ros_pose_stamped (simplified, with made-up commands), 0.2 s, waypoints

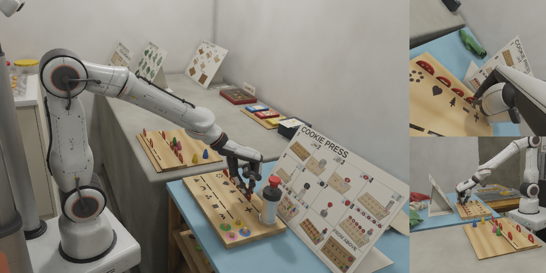R 539 -209 883, -1 -35 -94, 92 -37 12, 0, tips 21 57 176, 23 76 178, 9 65 89, -15 60 80, -31 59 73. Base. Camera -196 -792 1520, 60 67 -44, 76 -65 6
pose: {position: {x: 0.5394, y: -0.2091, z: 0.8830}, orientation: {x: 0.820, y: 0.544, z: -0.104, w: 0.144}}
gripper: {position: 0.0000}
thumb: {thumb_x: 0.0211, thumb_y: 0.0574, thumb_z: 0.1765}
index: {index_x: 0.0233, index_y: 0.0765, index_z: 0.1782}
middle: {middle_x: 0.0094, middle_y: 0.0645, middle_z: 0.0889}
ring: {ring_x: -0.0146, ring_y: 0.0601, ring_z: 0.0800}
little: {little_x: -0.0310, little_y: 0.0591, little_z: 0.0727}
base: {forward: 0.0000, left: 0.0000, turn_left: 0.000}

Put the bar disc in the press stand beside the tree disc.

pose: {position: {x: 0.5388, y: -0.2094, z: 0.8769}, orientation: {x: 0.820, y: 0.544, z: -0.104, w: 0.144}}
thumb: {thumb_x: 0.0231, thumb_y: 0.0664, thumb_z: 0.1735}
index: {index_x: 0.0250, index_y: 0.0666, index_z: 0.1749}
middle: {middle_x: 0.0094, middle_y: 0.0645, middle_z: 0.0887}
ring: {ring_x: -0.0148, ring_y: 0.0608, ring_z: 0.0794}
little: {little_x: -0.0303, little_y: 0.0591, little_z: 0.0725}
base: {forward: -0.0001, left: 0.0001, turn_left: 0.000}
